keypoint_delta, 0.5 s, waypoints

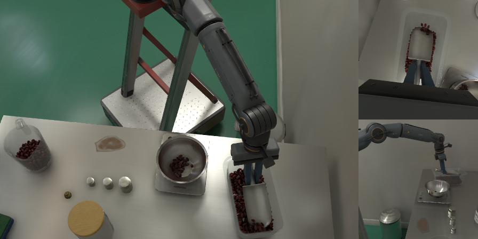R 212 1108 424, 7 97 -23, -99 4 -14, 17. Camera 1205, -1 86 50, 100 1 0

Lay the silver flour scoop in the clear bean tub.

R499518504485499489518497493
